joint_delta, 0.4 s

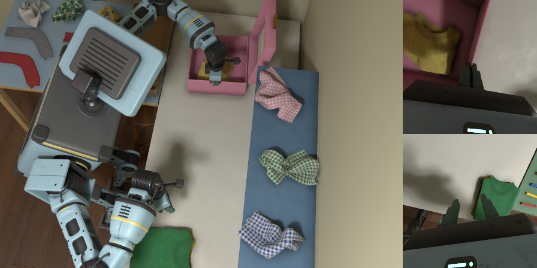R joints 136 60 -90 139 90 -90 49, 395 -227 970, 26 0 -97, 48 -86 13, 49. L joints 135 62 -111 107 94 -80 47, 494 349 879, 1 0 -100, 6 -100 0, 4. Torso joints 366. Base. Camera 578 -639 2399, -7 43 -90, 99 13 -1

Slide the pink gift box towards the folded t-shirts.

R500500500501500500500500 L503533504576487488543496 B500500500
